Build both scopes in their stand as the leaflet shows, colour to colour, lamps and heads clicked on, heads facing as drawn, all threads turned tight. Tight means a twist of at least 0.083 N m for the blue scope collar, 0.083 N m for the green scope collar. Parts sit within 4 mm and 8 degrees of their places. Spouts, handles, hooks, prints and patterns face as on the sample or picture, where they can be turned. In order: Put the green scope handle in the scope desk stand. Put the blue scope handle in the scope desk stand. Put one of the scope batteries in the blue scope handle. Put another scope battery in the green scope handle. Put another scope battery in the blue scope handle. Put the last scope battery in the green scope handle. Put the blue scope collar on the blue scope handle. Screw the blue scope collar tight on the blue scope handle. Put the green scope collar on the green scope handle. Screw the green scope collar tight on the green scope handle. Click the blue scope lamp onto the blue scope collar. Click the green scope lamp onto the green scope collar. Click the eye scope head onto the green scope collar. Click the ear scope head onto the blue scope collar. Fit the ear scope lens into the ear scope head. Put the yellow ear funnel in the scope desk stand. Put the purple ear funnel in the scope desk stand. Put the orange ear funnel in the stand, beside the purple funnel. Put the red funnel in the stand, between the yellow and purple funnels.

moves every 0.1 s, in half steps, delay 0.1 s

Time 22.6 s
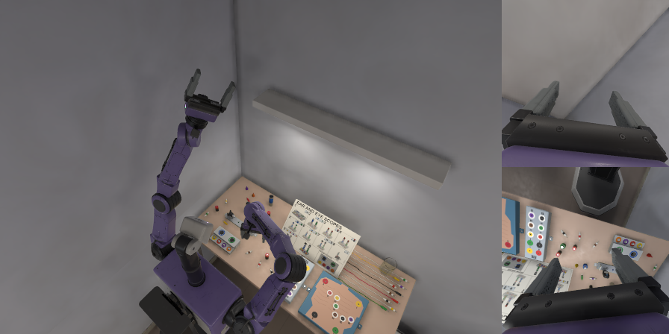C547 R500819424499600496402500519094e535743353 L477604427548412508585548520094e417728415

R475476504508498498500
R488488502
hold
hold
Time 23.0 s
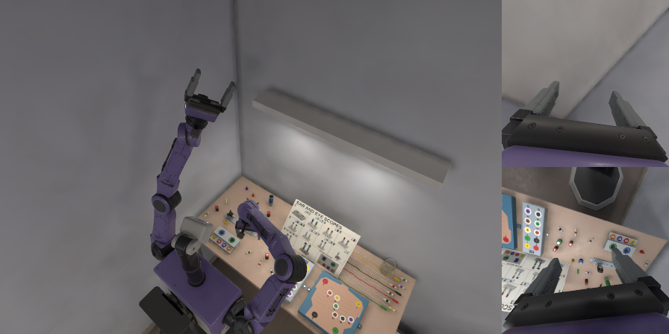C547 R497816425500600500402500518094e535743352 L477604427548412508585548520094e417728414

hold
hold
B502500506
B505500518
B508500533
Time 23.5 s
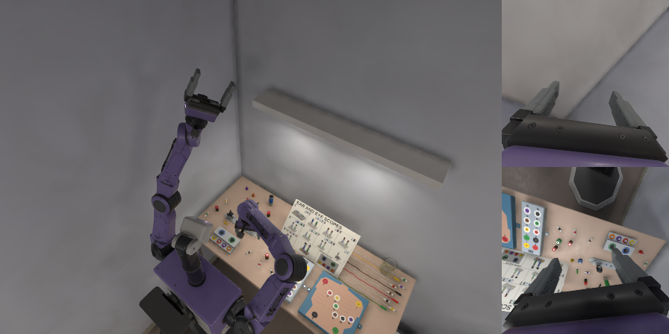C547 R496816426500600500401500516094e536743355 L476604428547412509585548522094e416728414

L497500508 B512501547
B515501558
R497500504 B517501565
Le496500509 B518501570
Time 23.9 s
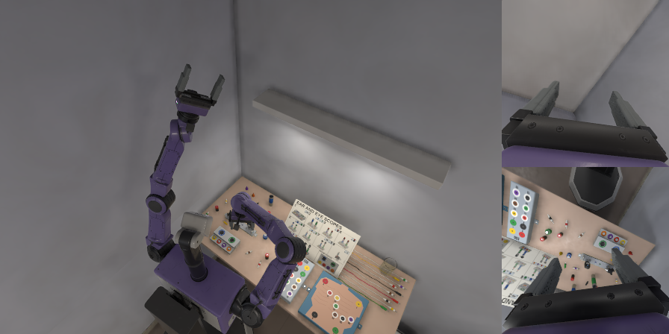C547 R487816438500600500400500502094e536743369 L467604437546412516581548533094e411728415

B519501573
B519501572
B518501568
B515501560
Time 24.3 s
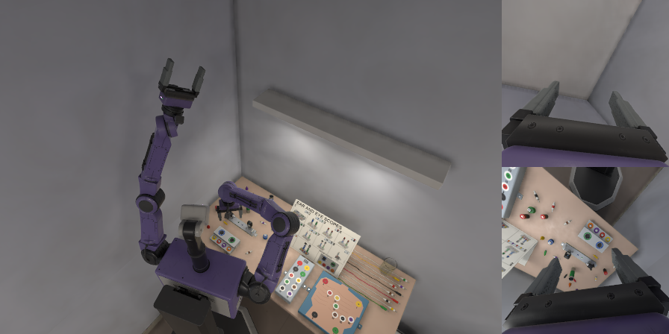C547 R471816453500600500402500480094e534743397 L451604448541412525572548550094e401728415

B513501550
B510501537
B506500522
L505500497 B502500508
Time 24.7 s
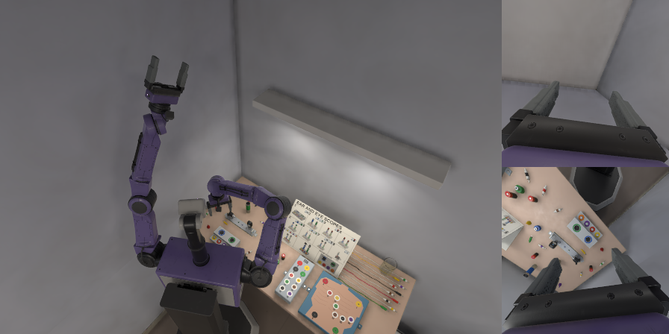C547 R458816460500600499406500467094e528743416 L440604453537412531564548559094e394728413

R504500498
hold
R502500499
hold
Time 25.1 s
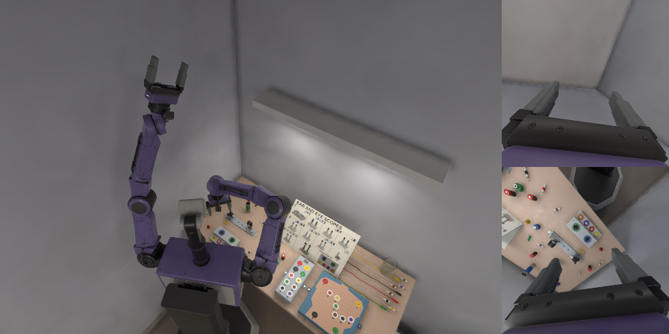C547 R458816460500600500406500466094e528743417 L440604453537412531564548560094e394728412

hold
L500500500
hold
hold
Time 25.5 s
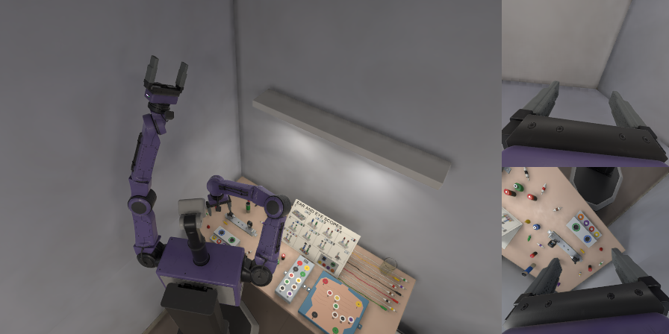C547 R458816460500600500406500466094e528743417 L440604453537412531564548560094e394728413

hold
hold
R500500500500500500460
R500500500500500500460
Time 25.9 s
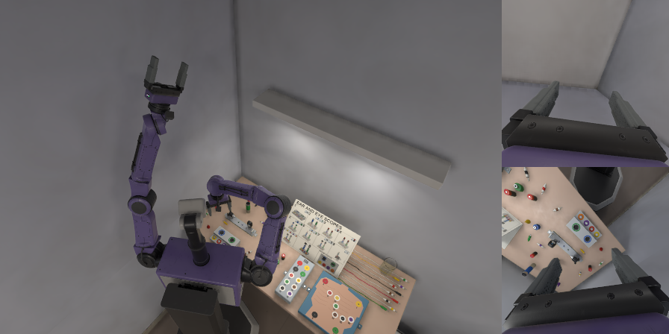C547 R458816460500600500406500466088e528743417 L440604453537412531564548560094e394728413

R500500500500500500460
R500500500500500500485
hold
hold
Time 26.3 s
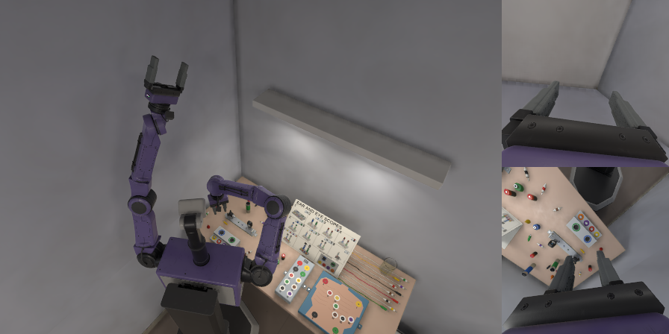C547 R458816461500600500406500466043e528743417 L440604453537412531564548560094e394728413

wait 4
R506492508500498500500
R514490522500496500500
R531516547500492500500
R546550571500490500500
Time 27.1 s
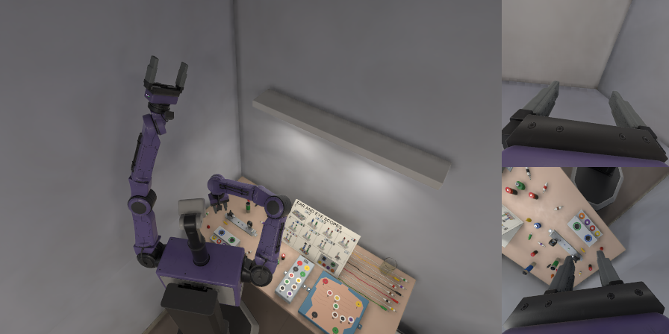C547 R460815462500600500406500465043e528743417 L440604453537412531564548560094e394728413

R557578587500486500500e524556550
R561590594500486500500e526566554
R562596596500484500500
R563598593502484499500
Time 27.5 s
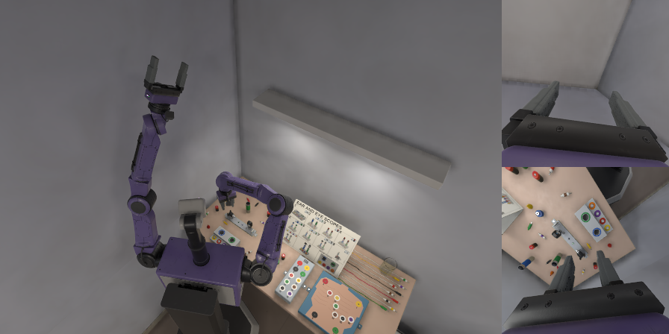C547 R468827476500600499409500458043e531750424 L440604453537412531564548560094e393728413

R562598592503484501500
R562596592503484501500e510578545
R563596593503486501500e505584545
R562596596502486499500e500588543
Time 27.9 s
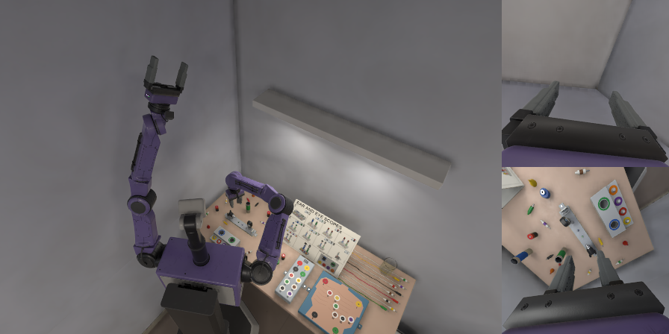C547 R479844493500600499414499449043e534766434 L440604453537412531564548560094e394728413

R562598596502484499500
R560596593502484499500
R556590584502486499500
R546580571503488501500
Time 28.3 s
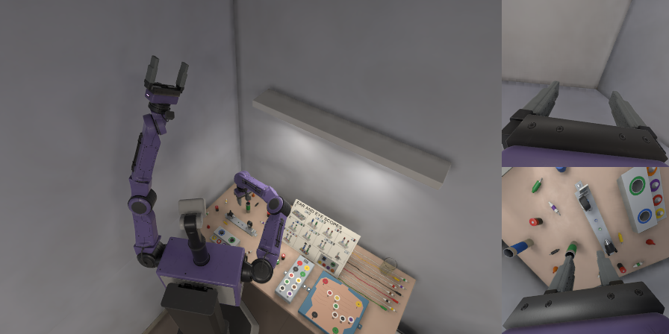C547 R488858507500600499418499443043e532777439 L440604453537412531564548560094e394728413

R533566550
R521550532
R511530517502498499500
R504514507
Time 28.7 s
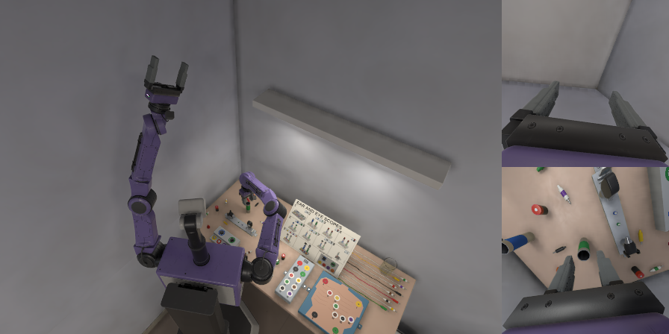C547 R494869515500600499420499439043e528789443 L440604453537412531564548560094e394728413

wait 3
R500500500
hold
hold
R499516498
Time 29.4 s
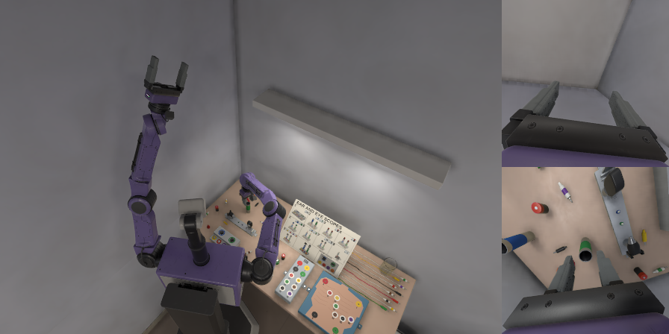C547 R494870515500600500421500439043e528789443 L440604453537412531564548560094e394728413

R499532498
R499548498
R500554500
R500548500e497530504
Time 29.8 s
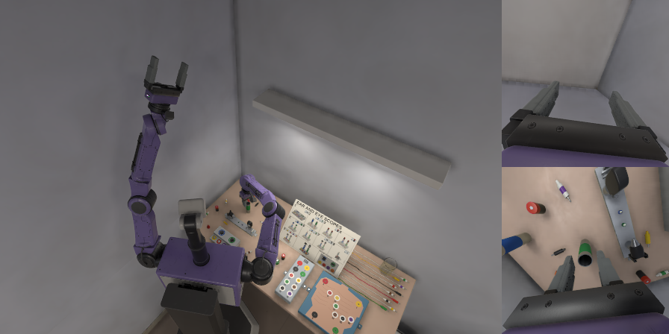C547 R494875515500600499421500439043e527791443 L440604453537412531564548560094e394728413

R500534500e501524502
R500520500
R500508500502500499500
hold
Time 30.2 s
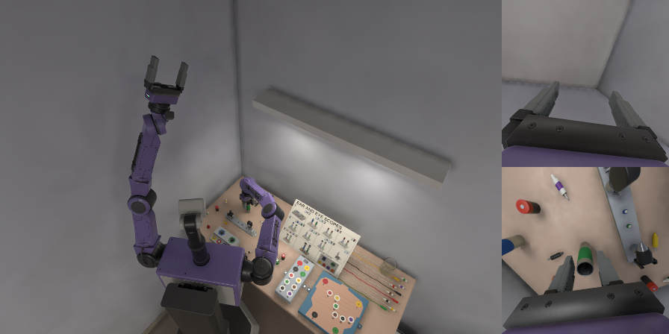C547 R494881515500600499421500439043e526796444 L440604453537412531564548560094e393728413

hold
hold
R500500500500500500460
R500500500500500500460
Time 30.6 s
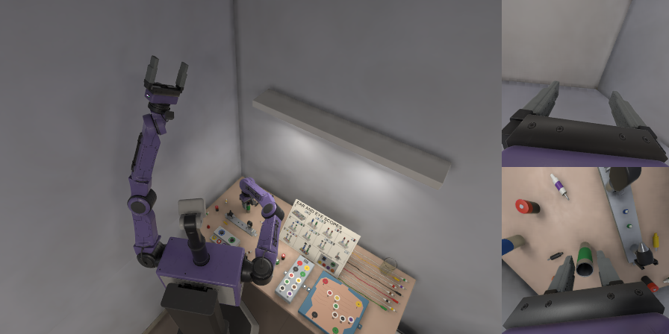C547 R493881515500600500421500439043e526796444 L440604453537412531564548560094e393728413

R500500500500500500463
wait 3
R499480498
R497462490
R484450461
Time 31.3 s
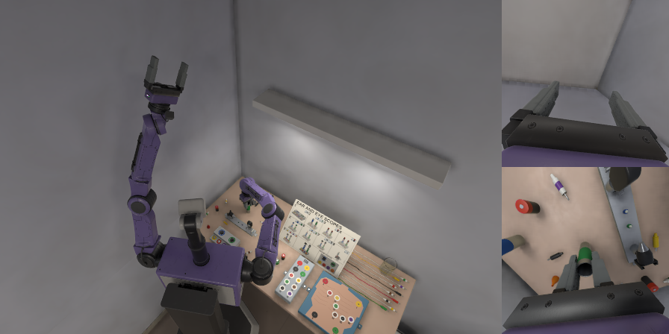C547 R493880515500600500421500439026e526795444 L440604453537412531564548560094e393728413

R471452427
R458464400e548430475
R454474386e542436473
R451482381e533442473
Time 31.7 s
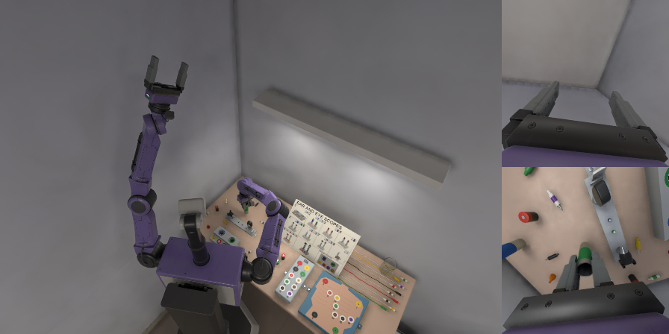C547 R490873506500600501421501439026e532785441 L440604453537412531564548560094e393728413

R450484379e523444474
R450486379e515446476
R450486379e507450478
R450488379498500501500e499452480
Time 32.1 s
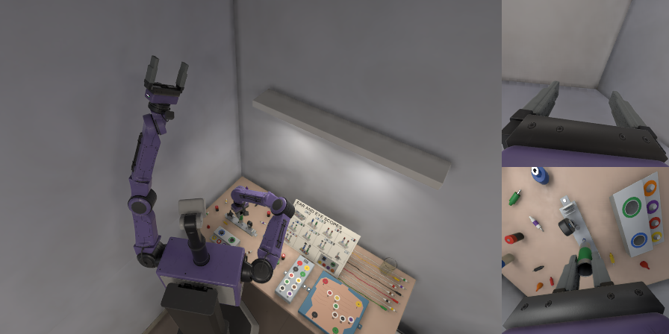C547 R482870487500600501421501439026e537776437 L440604453537412531564548560094e394728413

R451488381e493454483
R456492390e488460486
R461496405e485468490
R471506432
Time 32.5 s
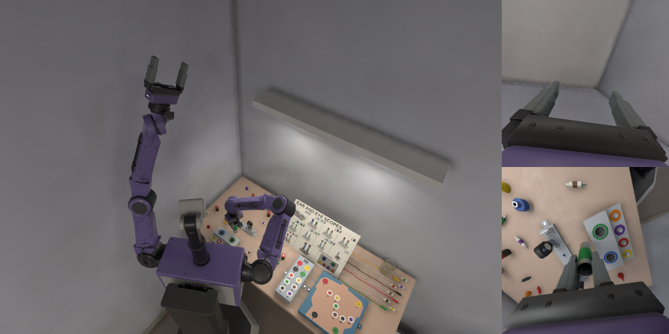C547 R474868468500600501421501439026e536768434 L440604453537412531564548560094e394728412

R482514457
R491514478
hold
hold
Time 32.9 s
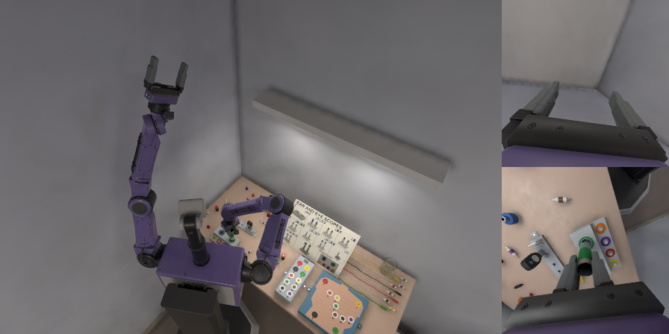C547 R470870459500600500421500439026e534766434 L440604453537412531564548560094e394728412

hold
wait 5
R500502500
R500506500
R500510500
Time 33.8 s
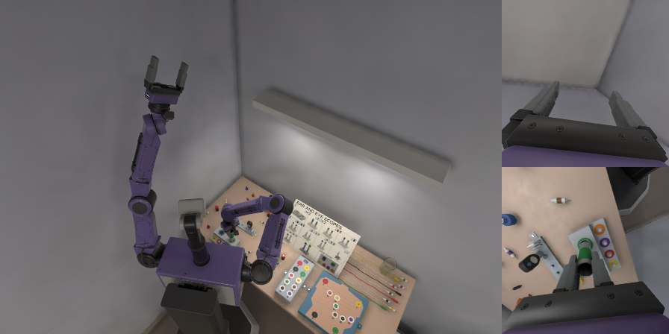C547 R470870459500600500421500439026e533766434 L440604453537412531564548560094e394728412

R500512500
R500512500
R500512500
R502512499
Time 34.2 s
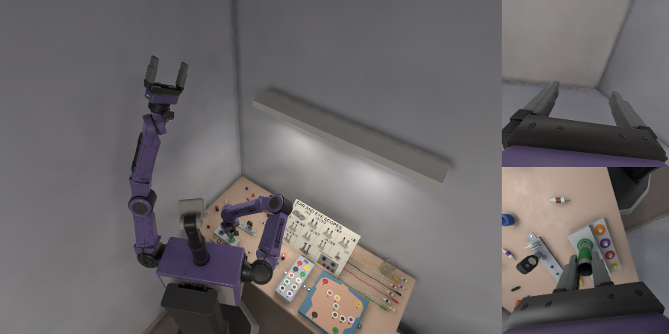C547 R470872459500600500421500439026e533767435 L440604453537412531564548560094e394728412

R502512499
R500514500
R500514500
R500514500
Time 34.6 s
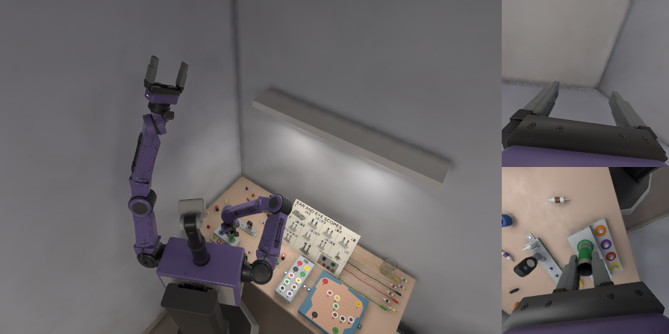C547 R470874459500600500421500439026e532768435 L440604453537412531564548560094e394728412

R500512500
R500512500
R500512500
R500512500e501512506
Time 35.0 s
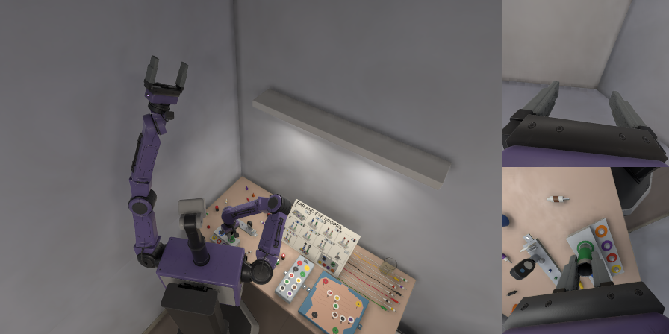C547 R470876459500600500421500439026e532769436 L440604453537412531564548560094e394728412

R500514500
hold
R500506500
R500502500
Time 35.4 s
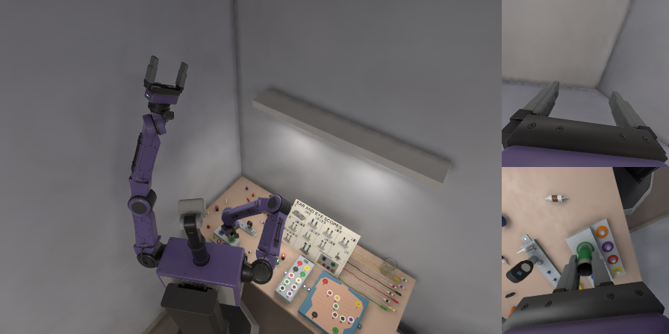C547 R470878459500600500421500439026e531770437 L440604453537412531564548560094e394728413

hold
hold
R500500500500500500517
hold
hold
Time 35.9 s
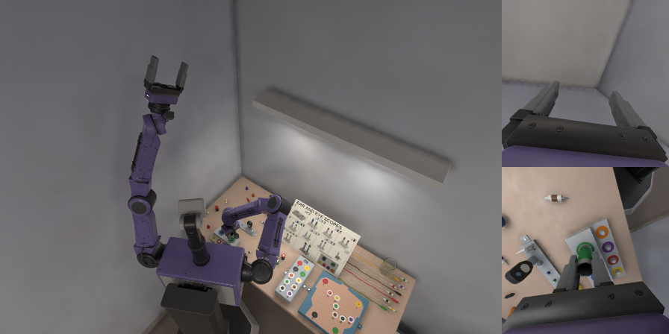C547 R470879459500600500421500439040e531771437 L440604453537412531564548560094e394728413

hold
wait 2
R500478500
R501452502
R509420509500502500500e526460473
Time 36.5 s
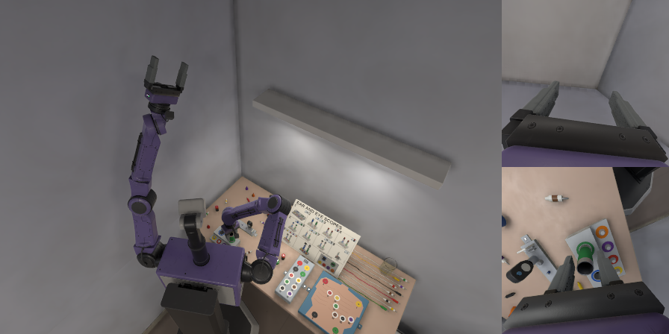C547 R470877459500600500421500439043e532770437 L440604453537412531564548560094e394728413

R520402521500504500500e539458463
R544416549501510502500e549472465
R565444576504516503500e552492470
R583474597504520503500e551512480
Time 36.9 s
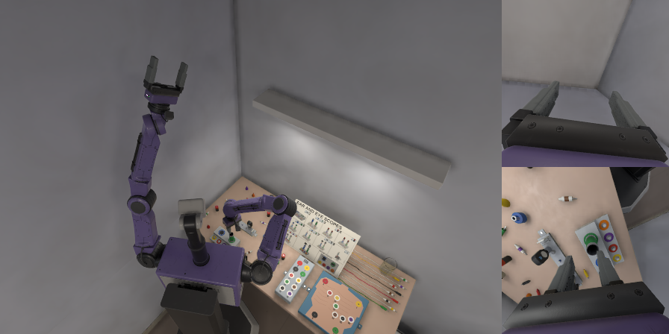C547 R474863463499600501419500442043e537764432 L440604453537412531564548560094e393728413

R591494604505522504500e545524490
R593504607506522503500e538530496
R594510606506524503500e531532499
R592510605507524501500e522536504
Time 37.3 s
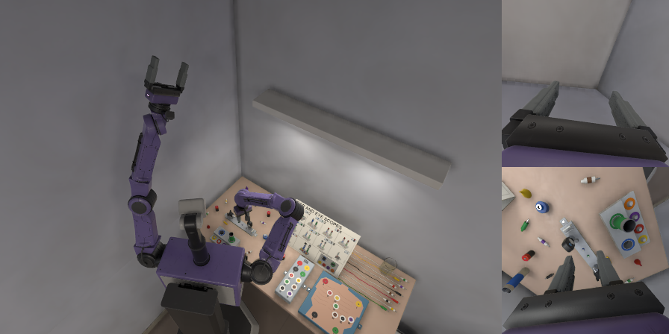C547 R490862482497600504411499454043e546768429 L440604453537412531564548560094e394728413

R594510606507522501500
R594510606507522501500
R594510606507522501500
R593510607507524501500
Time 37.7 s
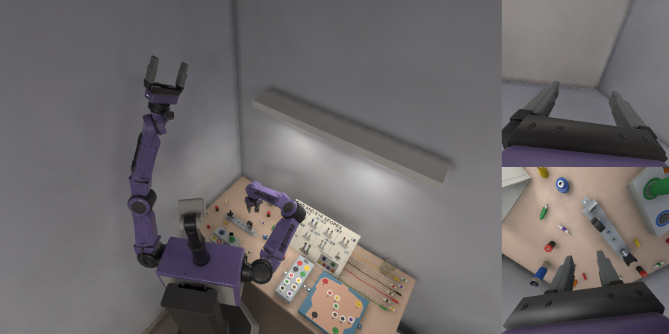C547 R506864500497600507406500465043e548774431 L440604453537412531564548560094e394728413

R593510607507524501500e490550523
R593510607507522501500e483558527
R592510605507522501500e473564530
R583512597507520501500
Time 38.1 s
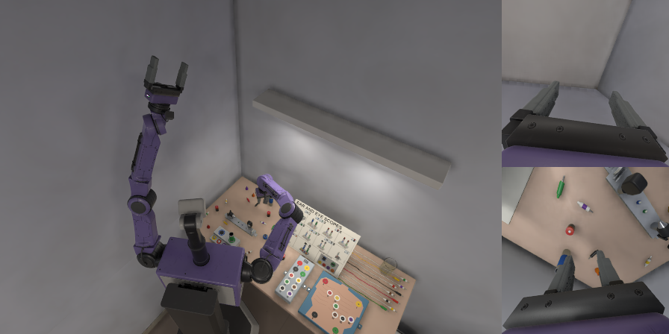C547 R519865515497599510403500476043e546781434 L440604453537412531564548560094e394728413

R572514584507518501500
R551518562507512501500
R531522538504508500500
hold
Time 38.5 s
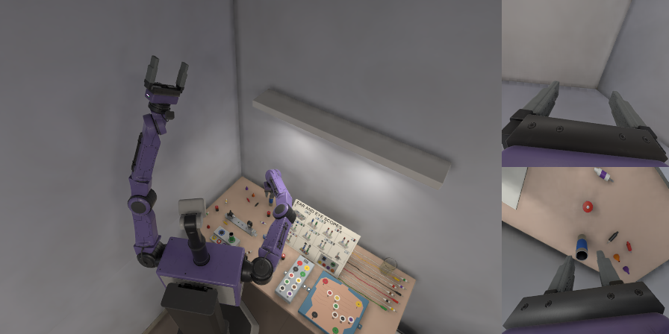C547 R530868528497599514401499485043e540791439 L440604453537412531564548560094e393728413

R505510509
hold
R499500503502500499500
R498500501
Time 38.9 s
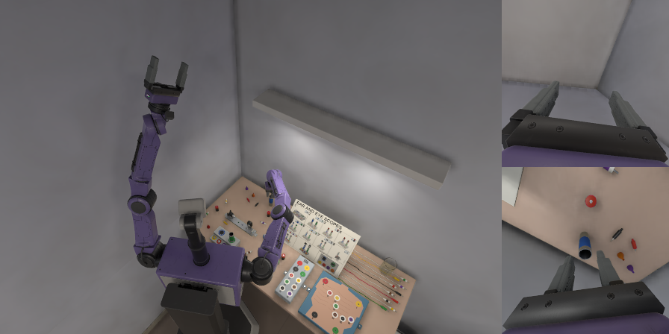C547 R531869529498599514401500487043e537794440 L440604453537412531564548560094e393728413

hold
hold
hold
R499512498
R499526498
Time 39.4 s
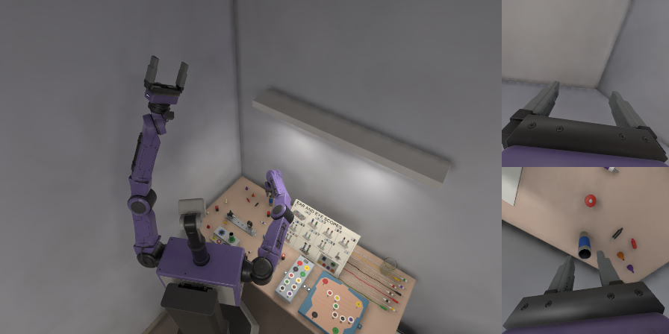C547 R531869530498599515401500487043e538794440 L440604453537412531564548560094e393728413

R499540498
R499546498
R499540498
R500528500
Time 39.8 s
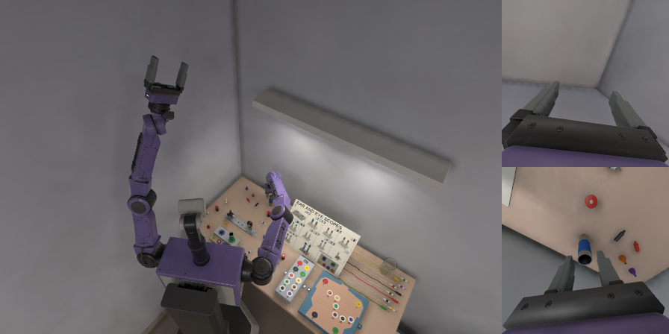C547 R531875529498599515401500487043e537797441 L440604453537412531564548560094e393728413

R500516500
hold
hold
hold
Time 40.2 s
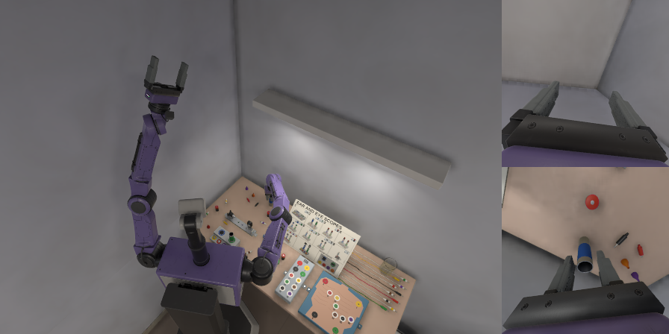C547 R531878529498599515401500486043e536799441 L440604453537412531564548560094e393728413

R500500500500502500460
R500500500500502500460
R500500500500500500474
hold
